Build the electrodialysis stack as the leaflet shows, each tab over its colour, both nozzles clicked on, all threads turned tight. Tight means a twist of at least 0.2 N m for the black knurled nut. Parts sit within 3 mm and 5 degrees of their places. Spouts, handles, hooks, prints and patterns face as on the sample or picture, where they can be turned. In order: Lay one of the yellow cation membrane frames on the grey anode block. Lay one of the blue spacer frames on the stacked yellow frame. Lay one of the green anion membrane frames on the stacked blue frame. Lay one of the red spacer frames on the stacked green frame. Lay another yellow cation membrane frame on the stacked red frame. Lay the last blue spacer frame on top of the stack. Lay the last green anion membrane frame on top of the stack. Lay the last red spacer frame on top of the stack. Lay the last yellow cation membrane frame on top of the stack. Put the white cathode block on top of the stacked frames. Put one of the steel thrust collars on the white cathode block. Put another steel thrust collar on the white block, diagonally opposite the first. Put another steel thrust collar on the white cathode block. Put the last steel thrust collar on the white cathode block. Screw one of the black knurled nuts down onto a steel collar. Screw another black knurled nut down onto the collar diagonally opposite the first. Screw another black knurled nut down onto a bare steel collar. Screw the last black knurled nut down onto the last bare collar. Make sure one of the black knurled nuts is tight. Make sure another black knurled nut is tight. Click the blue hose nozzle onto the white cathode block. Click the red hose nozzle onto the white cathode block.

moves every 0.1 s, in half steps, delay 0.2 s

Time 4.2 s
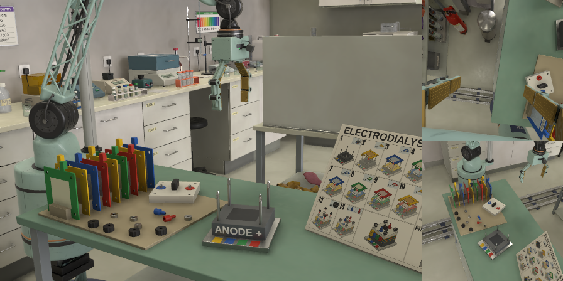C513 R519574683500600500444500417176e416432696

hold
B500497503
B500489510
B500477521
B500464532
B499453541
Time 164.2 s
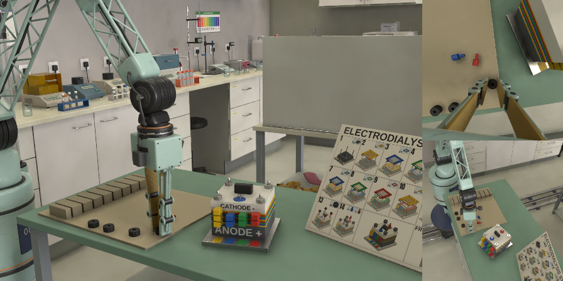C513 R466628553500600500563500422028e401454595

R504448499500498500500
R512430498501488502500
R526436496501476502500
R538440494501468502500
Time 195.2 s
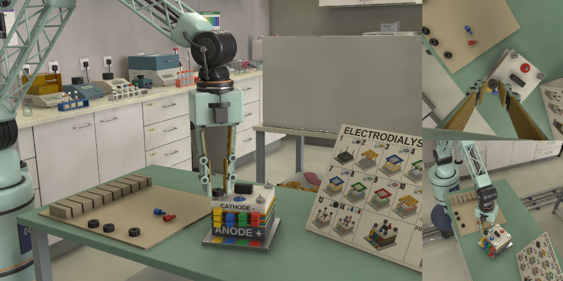C513 R504600547500600500598500522035e412461597

R500500500500424500500
R500500500500452500500
hold
hold
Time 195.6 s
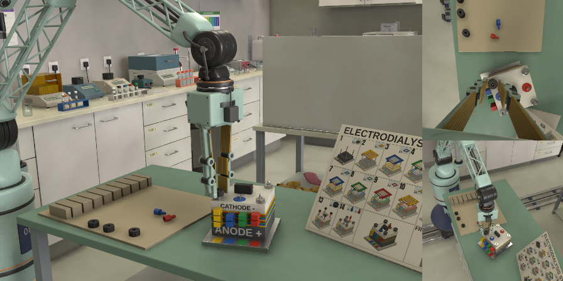C513 R504600547500600500570500572035e412461597

hold
R500500500500506500486
R500500500500514500500
R500500500500540500500
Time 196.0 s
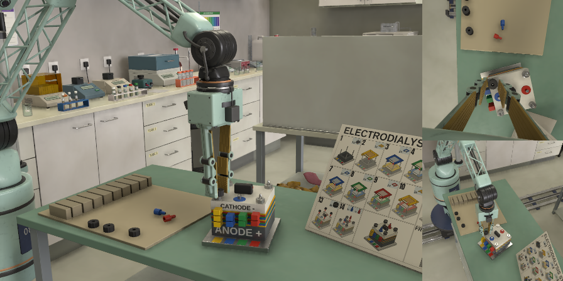C513 R504600547500600500564500577035e412461597

R500500500500566500500
R500500500500580500500
R500502500500582500500
R500504500500580500490
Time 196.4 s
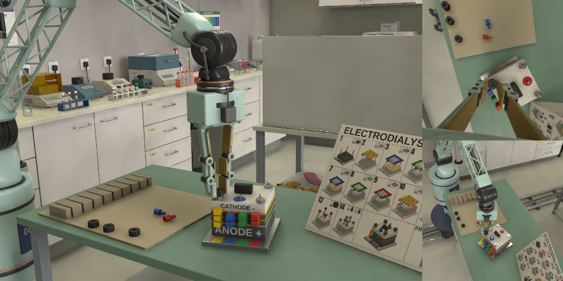C513 R504600547500600500586500551027e412461597

R500504500500580500500
R500506500500582500500
R500508500500582500500
R500508500500582500500
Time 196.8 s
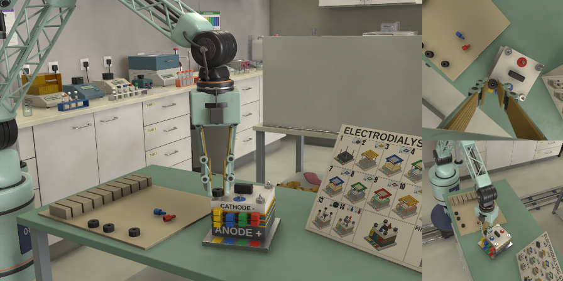C513 R504600547500600500600500496027e412461597

R500510500500580500500
R500512500500580500500
R500512500500582500500
R500514500500582500500
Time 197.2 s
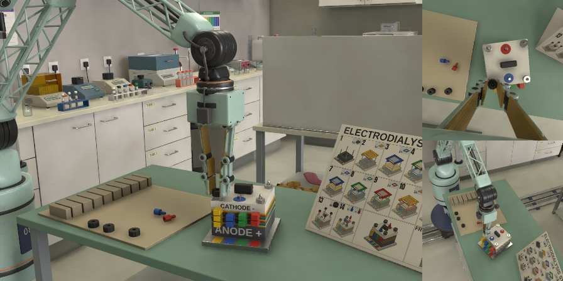C513 R504600547500600500585500447027e412461597

R500514500500582500500
R500516500500582500500
R498518501500580500500
R498518501500580500500
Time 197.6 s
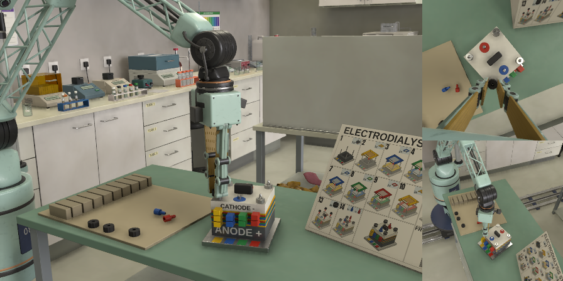C513 R504600547500600500535500406027e412461597

R500520500500582500500
R500520500501582502500
R500520500501582502500
R500520500501582502500
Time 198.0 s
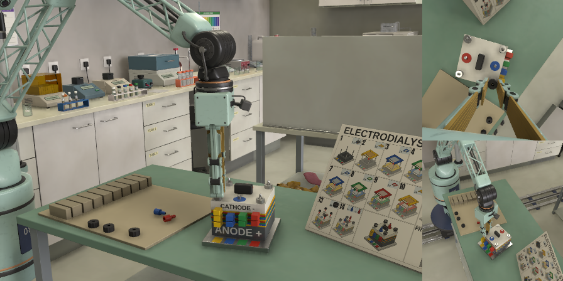C513 R504600547501600500477500403027e412461597

R498520501501582502500
R500520500501582502500
R500520500501582502500
R500520500501582502500
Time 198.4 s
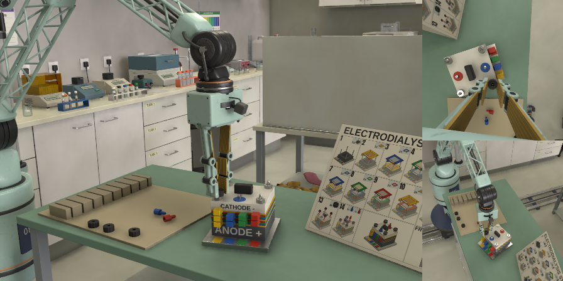C513 R504600547500600500427500431027e412461597

R500520500501582502500
R500520500501582502500
R500520500501582502500
R500520500501582502500
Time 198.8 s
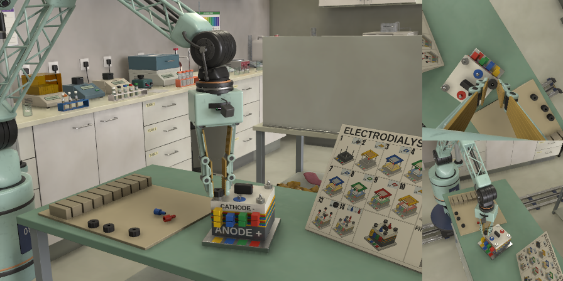C513 R504600547500600500403500476027e412461597

R500520500500582500500
R500520500500584500500
R500520500501584502500
R500520500500582500500
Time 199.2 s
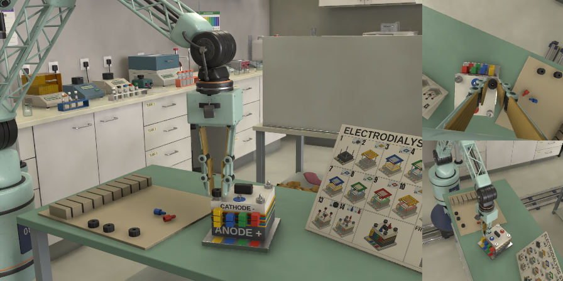C513 R504600547500600500408500540027e412461597

R500520500500582500500
R500520500500582500500
R500520500500580500500
R500520500500562500500
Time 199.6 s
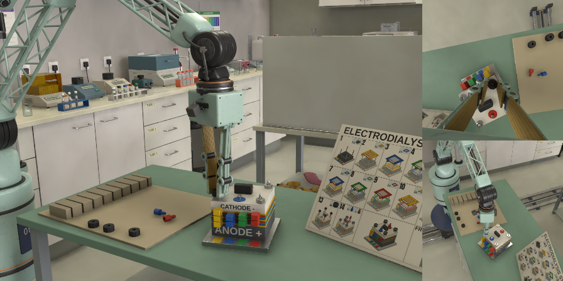C513 R504600547500600500446500584027e412461597

R500520500500542500500
R500520500500530500500
R500520500500528500500
R500520500500528500500
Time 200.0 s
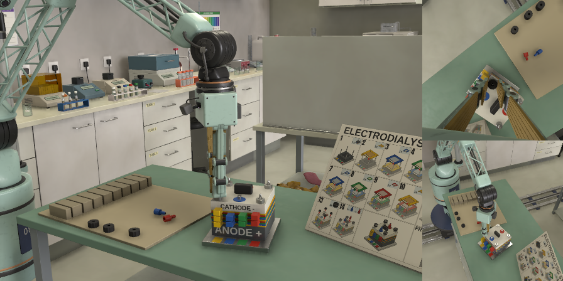C513 R504600547500600500482500598027e412461597

R500520500500532500500
R500520500500550500500
R500520500500564500500
R500520500500548500500
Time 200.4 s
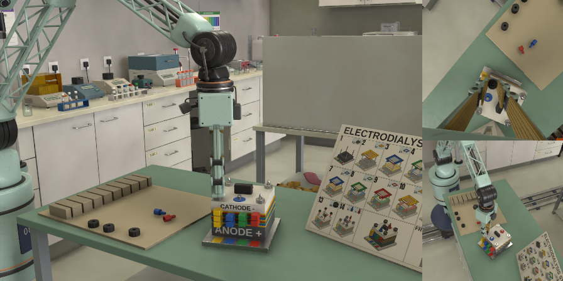C513 R504601547500600500504500600027e412461597

hold
hold
R500520500500502500500
hold
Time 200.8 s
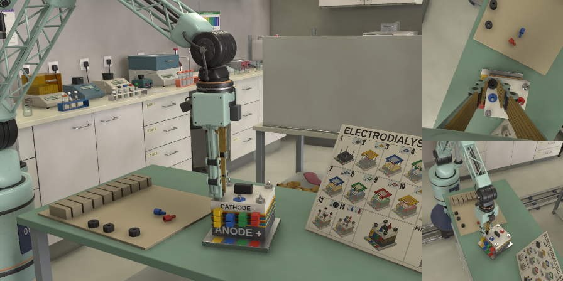C513 R504601547500600500530500595027e412461597

hold
R500510500500496500510
R500502500500484500507
R500500500500460500500
R500498500500436500500
R500498500500424500500
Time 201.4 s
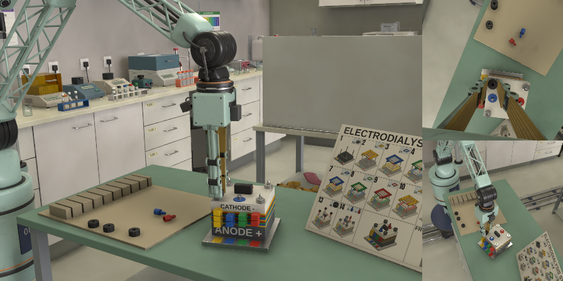C513 R504601547500600500526500596034e412461597

R500500500500422500500
R500500500500424500500
R500500500500424500500
R500500500500424500500
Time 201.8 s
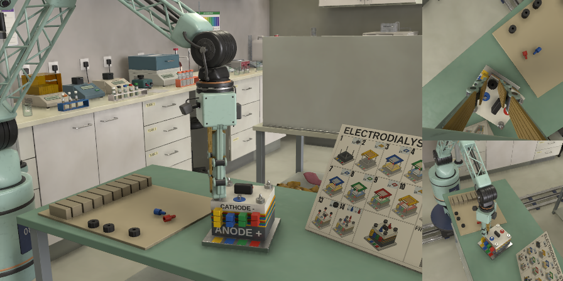C513 R504601547500600500477500597034e412461597

R500500500500424500500
R500500500500424500500
R500500500500422500500
R500500500500422500500
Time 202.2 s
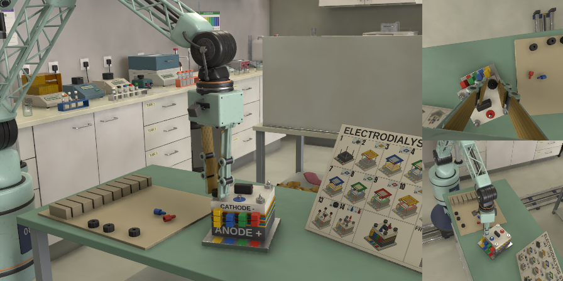C513 R504600547500600500430500571034e412461597

R500500500500424500500
R500500500500424500500
R500500500500424500500
R500500500500424500500
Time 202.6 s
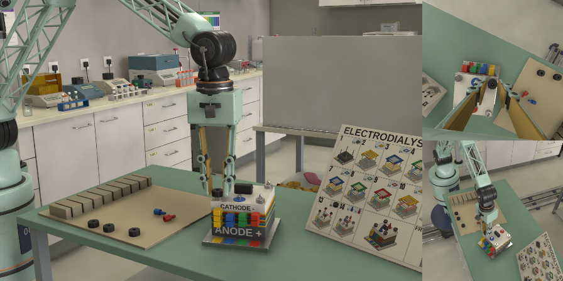C513 R504600547500600500403500523034e412461597

R500500500500428500500
R500500500500454500500
hold
hold
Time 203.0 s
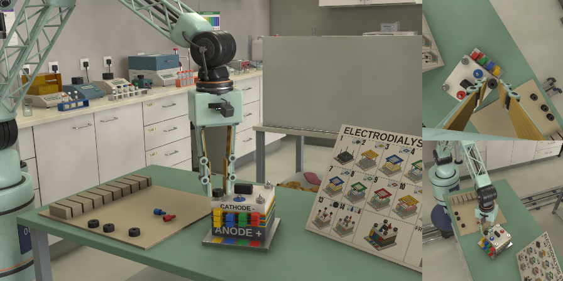C513 R504600547500600500403500476034e412461597

hold
R500500500500500500487
hold
hold
hold
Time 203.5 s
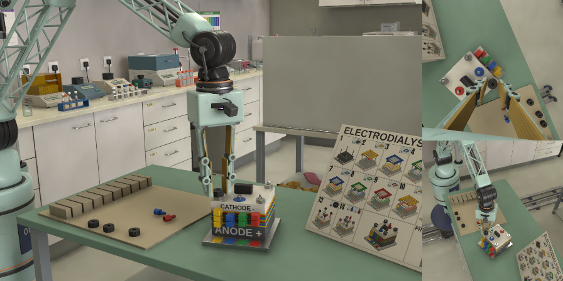C513 R504600547500600500407500463034e412461597

hold
hold
hold
R500500500501500502490
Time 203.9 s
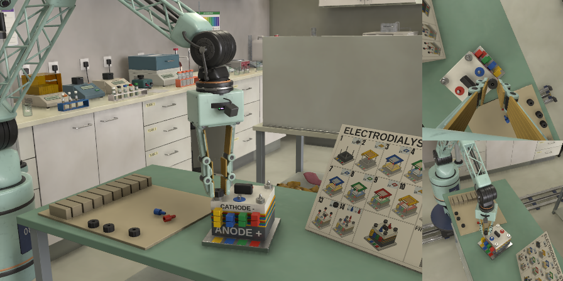C513 R504600547500600500407500462028e412461597

R500504500501504502500
R500512500500508500500
R500516500500516500500
R500520500500524500500
R500520500500540500500
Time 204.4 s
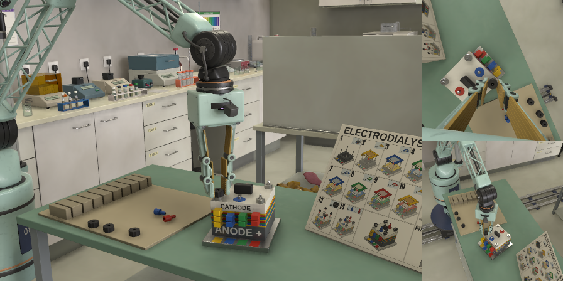C513 R504600547500600500407500464028e412461597

R500520500500558500500
R500520500500572500500
R500520500500576500500
R500520500500578500500
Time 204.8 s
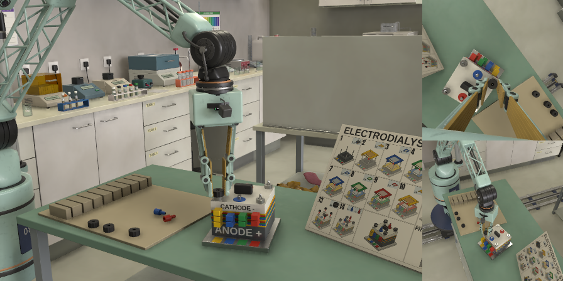C513 R504600547500600500401500489027e412461597

R500520500500578500500
R500520500501570502500
R500518500501548502500
R500516500500532500500
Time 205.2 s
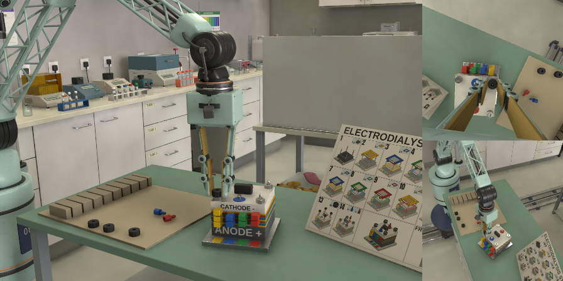C513 R504601547500600500406501534028e412461597

R498516501500528500504
R500516500500530500500
R502502499500498500500
hold
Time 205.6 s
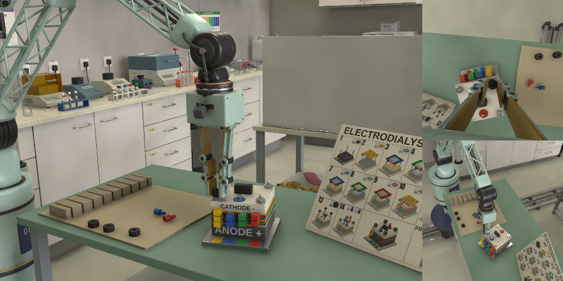C513 R504601547501600500421501562026e412461597

hold
hold
hold
R502508499500510500500
R500514500500520500500
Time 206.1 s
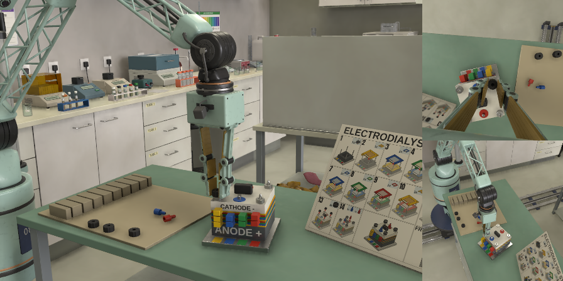C513 R504601547500600500421500561026e412461597

R502514499500528500500
R500514500500530500500
R502514499500522500500
hold
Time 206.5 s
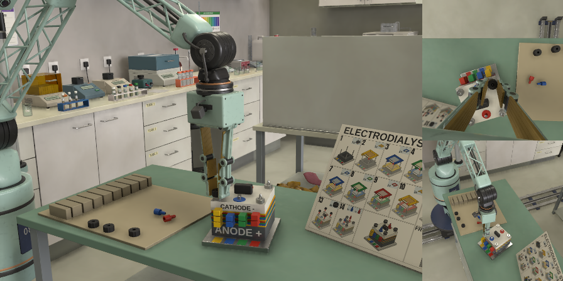C513 R504601547500600500426500567027e413461597

hold
R502514499500516500500
R500514500500526500500
R502514499500528500490
